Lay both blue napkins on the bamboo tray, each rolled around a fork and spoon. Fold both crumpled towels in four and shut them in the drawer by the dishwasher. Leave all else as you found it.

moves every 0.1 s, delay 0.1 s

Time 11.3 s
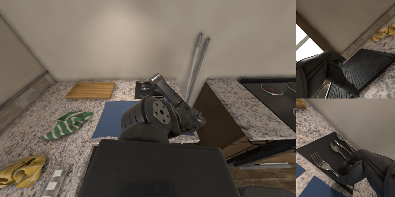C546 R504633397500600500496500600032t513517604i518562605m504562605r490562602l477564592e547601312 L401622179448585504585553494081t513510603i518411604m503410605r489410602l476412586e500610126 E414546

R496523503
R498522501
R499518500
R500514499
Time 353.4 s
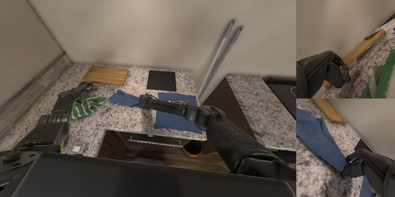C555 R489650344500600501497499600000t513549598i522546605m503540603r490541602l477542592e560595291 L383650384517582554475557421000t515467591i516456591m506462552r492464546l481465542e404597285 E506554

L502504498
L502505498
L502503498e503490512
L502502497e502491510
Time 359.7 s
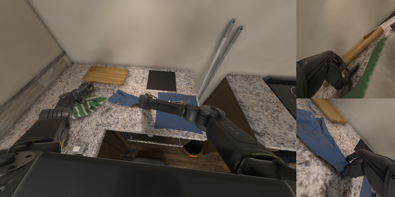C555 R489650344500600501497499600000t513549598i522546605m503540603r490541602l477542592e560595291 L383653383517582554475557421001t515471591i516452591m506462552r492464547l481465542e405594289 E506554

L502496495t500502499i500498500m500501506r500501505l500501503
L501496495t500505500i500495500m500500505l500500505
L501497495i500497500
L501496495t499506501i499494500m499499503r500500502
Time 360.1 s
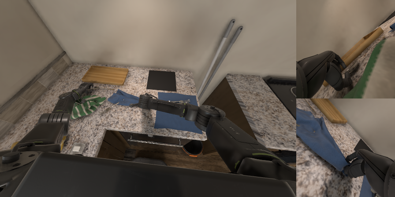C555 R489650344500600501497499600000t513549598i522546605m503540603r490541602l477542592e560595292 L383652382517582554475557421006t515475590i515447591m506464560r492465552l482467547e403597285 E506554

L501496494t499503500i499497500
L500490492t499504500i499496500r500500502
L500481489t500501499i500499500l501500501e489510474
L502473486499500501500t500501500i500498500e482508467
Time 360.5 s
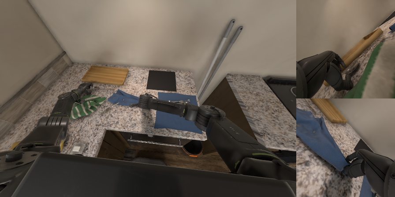C555 R489650344500600501497499600000t513549598i522546605m503540603r490541602l477542592e560595291 L383651381517582554476557421014t514480591i514442591m505463562r492466554l482467549e402599281 E506554

L503469484497501501500t500499500i500501500r500501501
L509470483494503502500
L513473483490506504500i500501500
L518478484486508505500t500498499i500502499
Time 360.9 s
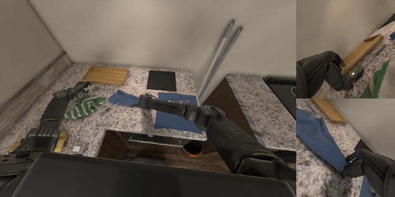C555 R489650344500600501497499600000t513549598i522546605m503540603r490541602l477542592e560595292 L384643377516584551474554420015t514480591i514442592m505463563r492466555l482467550e395600270 E506554

L520484486484509506500t501495498i501505498m500500498r500500499l500500499
L519490488484508506500t500499500i500502500m501500500r500499500l500501500
L516494490486507505500t501495499i501505499m500500498r500500499l500500499
L511496493490505503500t500501501i499498501m500500501r500500501l500500501
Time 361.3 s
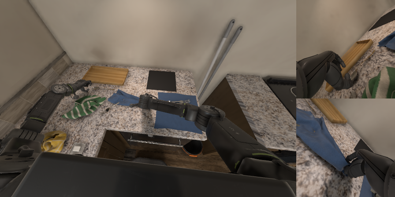C555 R489650345500600501497499600000t513549598i522546605m503540603r490541602l477542592e560595292 L390637372514592535464538415010t514477589i515445590m505463561r492466555l482467550e386592266 E506554

Li500498501
hold
hold
hold
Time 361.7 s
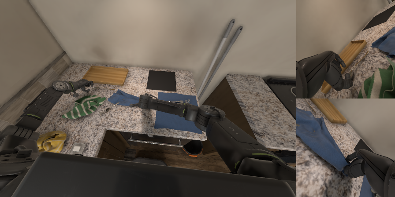C555 R489650345500600501497499600000t513549598i522546605m503540603r490541602l477542592e560595292 L392637370513596526459529414011t514477590i515443592m505463562r492466556l482467551e384589267 E506554

hold
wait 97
L504499497500497501500
L508499494499493501500t500499500i500501500
L514499490498488501500t501500500
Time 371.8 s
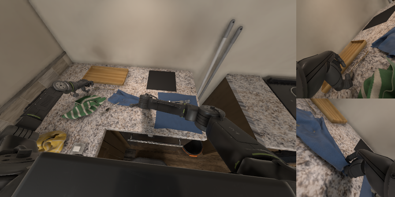C555 R489650344500600501497499600000t513549598i522546605m503540603r490541602l477542592e560595291 L392637370512596526460529413012t514477590i515443592m505463562r492466556l482467551e384589267 E506554

L518499487497485501500
L522500485497483500500
L524501484497483500500
L525501484497482499500t500497499i500503499r500500499l500500499
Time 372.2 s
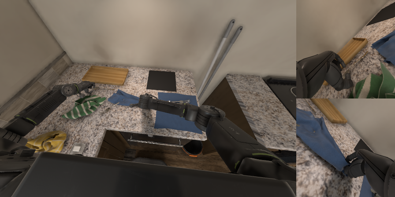C555 R489650345500600501497499600000t513549598i522546605m503540603r490541602l477542592e560595292 L398637366507597525475526407011t515477590i515444592m505463562r492466556l482467551e380584262 E506554

L524502484497482500500t500499500i500501500r500500499e505515489
L523501484497481500500t499497499i500503499
L522502484497481501500t500500501i500500501r500500501
L522502484496481501500r500500501
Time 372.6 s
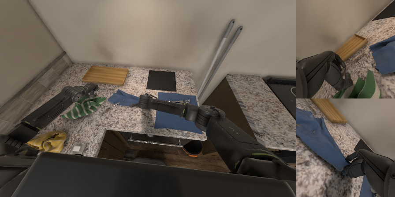C555 R489650345500600501497499600000t513549598i522546605m503540603r490541602l477542592e560595292 L405638361502598522495522403008t515475590i515446591m505463562r492466555l482467550e381588258 E506554

L522503483496482501500i500500501
L522504483496482500500
L522504482495482500500
L523505482495482500500i500500499
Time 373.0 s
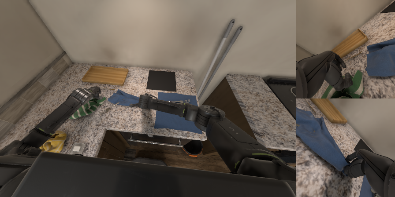C555 R489650345500600501497499600000t513549598i522546605m503540603r490541602l477542592e560595292 L412640356498598517516517403009t515476591i515446592m505463562r492466556l482467550e386596256 E506554

L523505481495482500500
L523507481495482499500
L523508481495483498500
L520508483495486498500
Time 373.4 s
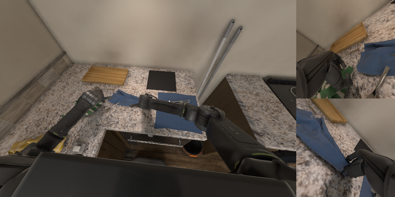C555 R489650345500600501497499600000t513549598i522546605m503540603r490541602l477542592e560595292 L419642349496599511536512407009t515476591i515445591m505463562r492466556l482467550e393604256 E506554

L522504488496489498500e510506509
L528501494498494497500e483473532
L518505490497492498500e459436549
L508509485495490498500e457419557
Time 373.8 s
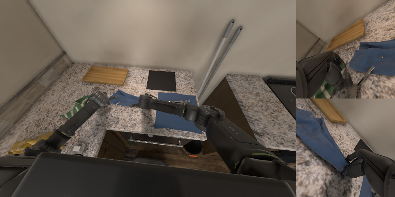C555 R489650345500600501497499600000t513549598i522546605m503540603r490541602l477542592e560595292 L428644346498600507547507412009t515476591i515445591m505463562r492466556l482467550e396607259 E506554

L499512480494487498500e471421554
L500509481495488497500e488438545
L502506485496490498500e498455535
L501503490497493499500e501473522
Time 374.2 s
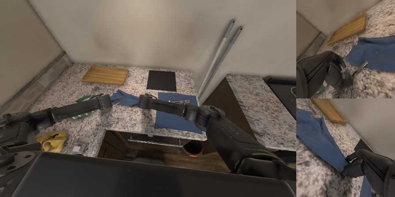C555 R489650344500600501497499600000t513549598i522546605m503540603r490541602l477542592e560595291 L430647341499600502558502418009t515476591i515445591m505463562r492466556l482467550e385582276 E506554

hold
hold
R500499499
hold
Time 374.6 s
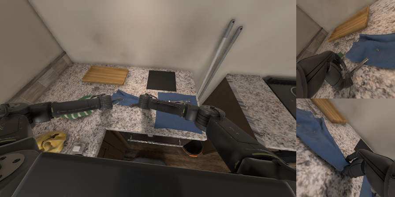C555 R489650344500600501497499600000t513549598i522546605m503540603r490541602l477542592e560595292 L430648339500600500561500421009t515476591i515445591m505463562r492466556l482467550e385575282 E506554

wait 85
Rt503513492
hold
hold
hold
Ri494484493
hold
hold
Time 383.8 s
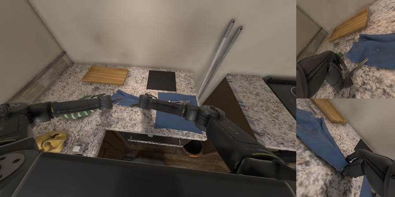C555 R489650344500600501497499600000t513549598i523546605m503541603r490541602l477542592e560595292 L430648339500600500561500421009t515476591i515445591m505463562r492466556l482467550e385575282 E506554

Rm501496498
Rl500499500
Rt503513491i493487494r500499500
hold
hold
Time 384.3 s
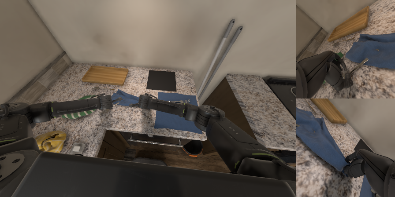C555 R489650344500600501497499600000t513549598i522545605m503541603r490540602l477541592e560595292 L430648339500600500561500421009t515476591i515445591m505463562r492466556l482467550e385575282 E506554

Ri495485493
Ri496484493
hold
Ri495485493
